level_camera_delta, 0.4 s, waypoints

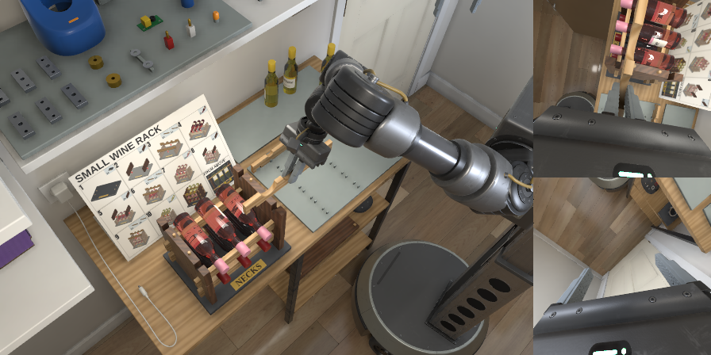R 593 925 1218, 0 100 0, -99 0 -15, 110. L 58 927 601, -32 90 -29, -66 1 75, 11. Base. Camera 1216, 0 84 54, 100 0 0

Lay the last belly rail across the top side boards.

R501500501 L347503474499500501489 B500500500
